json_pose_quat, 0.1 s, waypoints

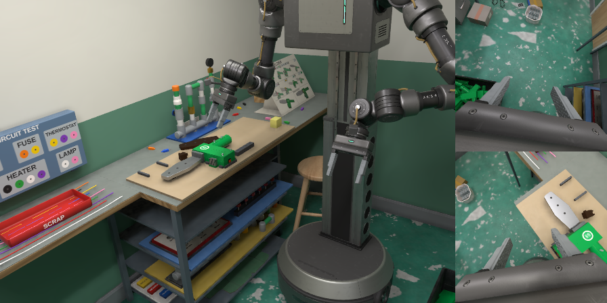R 448 -294 257, 46 -19 -87, -37 -93 0, 80. L 473 258 186, 57 0 -82, 0 -100 0, 84. Base. Camera 1506 745 797, -67 -62 -41, -65 75 -8
{"right": {"position": [0.448, -0.294, 0.257], "rotation": [0.050, 0.948, -0.183, 0.254], "gripper": 0.080}, "left": {"position": [0.473, 0.258, 0.186], "rotation": [0.002, -0.954, -0.001, -0.300], "gripper": 0.084}, "base": [0.000, 0.000, 0.000]}

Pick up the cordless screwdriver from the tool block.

{"right": {"position": [0.447, -0.295, 0.257], "rotation": [0.048, 0.949, -0.186, 0.251]}, "left": {"position": [0.472, 0.258, 0.187], "rotation": [0.001, -0.954, 0.004, -0.301]}, "base": [0.000, 0.000, -0.226]}
